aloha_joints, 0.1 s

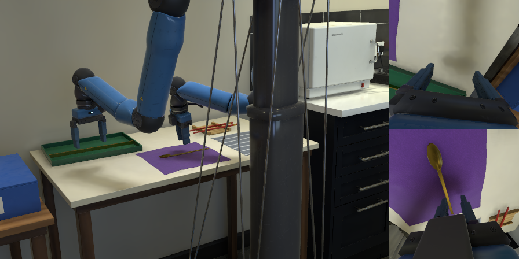R joints -30 0 106 -14 -106 -51, 412 -83 57, 11 -20 -97, 97 -20 15, 33. L joints 9 12 102 0 -114 -9, 490 281 113, 0 0 -100, 0 100 0, 94. Torso joints 722. Base. Camera -956 1025 568, 73 -63 -26, -66 -75 -4
[0.158, 0.207, 1.788, 0.000, -1.996, -0.158, 1.00, -0.523, 0.005, 1.842, -0.240, -1.843, -0.892, 0.35, 0.722, 0.000, 0.000, 0.000]

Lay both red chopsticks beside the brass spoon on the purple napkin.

[0.157, 0.208, 1.788, 0.000, -1.996, -0.157, 1.00, -0.386, 0.016, 1.843, -0.231, -1.842, -1.030, 0.41, 0.722, 0.000, 0.000, 0.000]
